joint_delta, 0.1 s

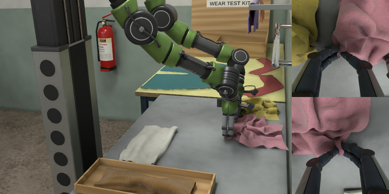R joints -25 24 38 48 -51 89, 509 47 818, 0 1 -100, -4 -100 -1, 7, tips 0 -12 146, 12 12 146, -12 12 147. L joints 5 15 51 42 -74 71, 515 191 818, 0 0 -100, 3 -100 0, 2, tips 0 9 146, 12 -10 147, -12 -11 147. Torso joints 825. Base. Camera 628 -1185 1405, -32 89 -34, 95 32 -5

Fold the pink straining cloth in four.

R500504487502504494498t500499500i500495500m500499500 L501503490501505496498t500495500i500505500m500505500 B500500500
